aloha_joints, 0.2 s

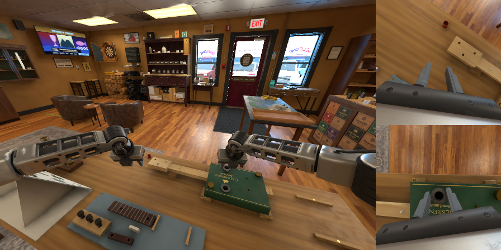R joints 85 19 -101 69 -108 61 51, 607 -86 72, 38 5 -92, 12 -99 0, 37. L joints 71 63 -78 105 -120 73 57, 508 321 113, 41 8 -91, 21 -98 0, 35. Torso joints 470. Base. Camera 130 17 514, 88 16 -44, 18 -98 0
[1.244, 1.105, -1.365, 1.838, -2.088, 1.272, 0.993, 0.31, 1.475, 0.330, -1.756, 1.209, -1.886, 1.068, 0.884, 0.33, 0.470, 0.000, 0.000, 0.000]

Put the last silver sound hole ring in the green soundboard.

[1.244, 1.105, -1.365, 1.838, -2.088, 1.272, 0.993, 0.31, 1.464, 0.326, -1.759, 1.200, -1.893, 1.058, 0.885, 0.24, 0.470, 0.000, 0.000, 0.000]
